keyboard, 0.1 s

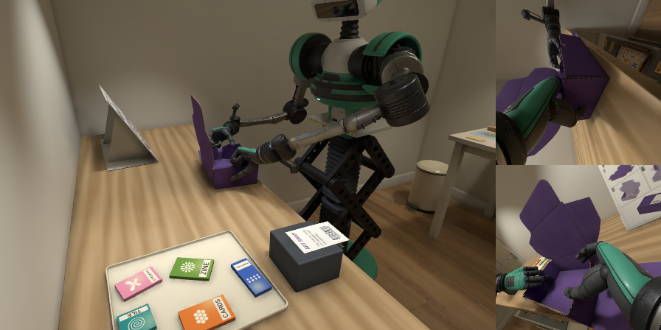R -100 394 1123, 28 25 -93, -94 -12 -32, 66, tips 17 5 125, 23 86 125, 6 86 125, -9 40 66, -22 39 59. L -47 436 916, -71 70 -11, 25 11 -96, 3, tips 15 -38 123, 24 -56 123, 8 -56 124, -10 -44 56, -22 -42 51. Base. Camera 475, 0 39 92, 100 -1 0

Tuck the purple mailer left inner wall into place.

R> f2 x12 thumb 1 9 0 index 0 -3 0 middle 0 -6 -1 ring -1 0 -2 L> x3
